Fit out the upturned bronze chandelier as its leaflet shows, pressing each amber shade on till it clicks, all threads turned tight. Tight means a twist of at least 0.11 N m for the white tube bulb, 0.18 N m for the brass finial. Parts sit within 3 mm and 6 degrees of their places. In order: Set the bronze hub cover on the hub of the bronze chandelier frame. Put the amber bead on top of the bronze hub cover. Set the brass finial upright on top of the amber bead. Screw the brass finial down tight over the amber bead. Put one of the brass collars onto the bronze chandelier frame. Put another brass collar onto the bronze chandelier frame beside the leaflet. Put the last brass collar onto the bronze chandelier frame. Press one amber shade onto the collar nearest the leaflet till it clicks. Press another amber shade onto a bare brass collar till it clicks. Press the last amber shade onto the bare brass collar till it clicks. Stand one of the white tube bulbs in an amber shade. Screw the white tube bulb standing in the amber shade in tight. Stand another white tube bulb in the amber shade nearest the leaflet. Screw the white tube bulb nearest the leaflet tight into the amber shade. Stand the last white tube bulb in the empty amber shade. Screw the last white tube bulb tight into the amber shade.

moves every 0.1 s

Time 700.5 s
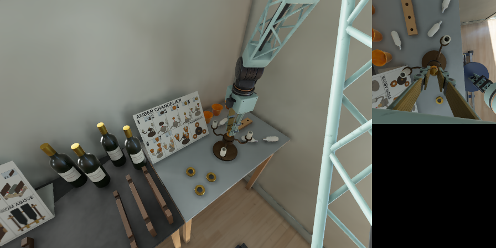C544 R560651390500600500524500403025e558473319

R500500500500542500500
R500500500500542500500
R500500500500542500500
R500500500500542500500
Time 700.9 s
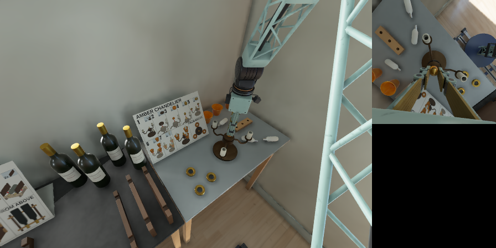C544 R560651390500600500464500407026e558473319

R500500500500542500500
R500500500500543500500
R500499500500544500500
R500499500500543500500
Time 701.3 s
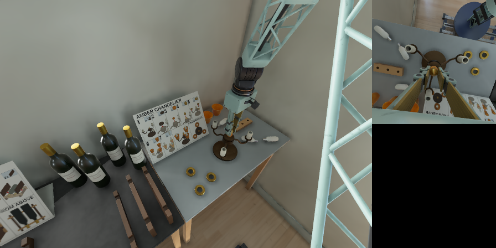C544 R560651390500600500416500445026e558473319

R500499500500537500500
R500499500500522500500
hold
hold
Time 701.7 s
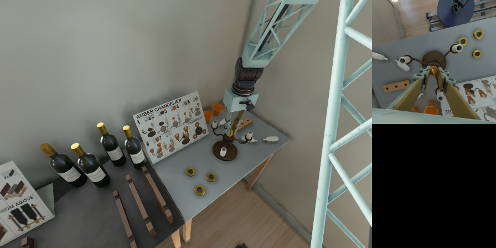C544 R560651390500600500403500476025e558473319

hold
hold
hold
R500498500
hold
hold
R500498500500501500514
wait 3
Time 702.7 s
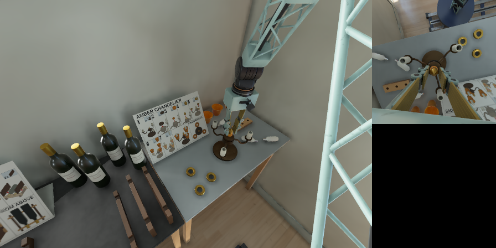C544 R560651390500600500403500477039e558473319

hold
hold
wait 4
R500501500
hold
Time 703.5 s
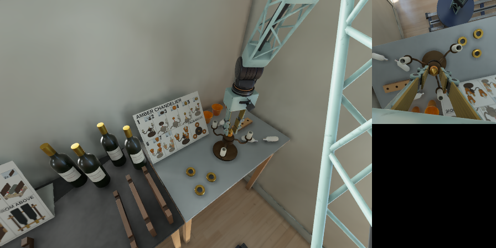C544 R560651390500600500403500477039e558473319

hold
hold
R500491500
R500482500
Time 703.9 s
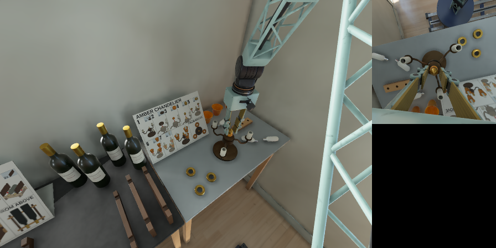C544 R560649390500600500403500477039e558472318

R500469500
R500464500
R500469500
R500481500
